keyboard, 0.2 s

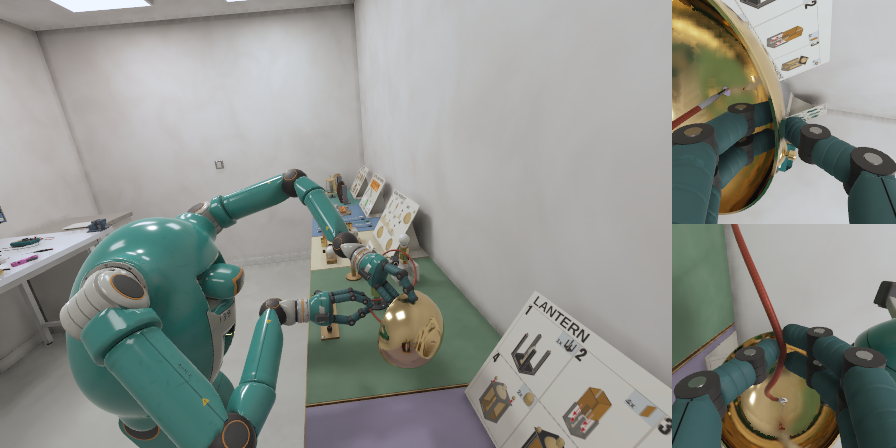R 35 444 680, 99 9 14, 9 -100 4, 1, tips 0 -11 147, 12 7 148, -12 7 148. L 131 374 585, 58 30 -76, 18 -95 -25, 0, tips 0 7 143, 12 -10 146, -12 -11 146. Base. Camera 643, -3 30 95, 100 10 0

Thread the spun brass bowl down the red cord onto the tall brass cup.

R> x1 L> a5 f2 w4 x1
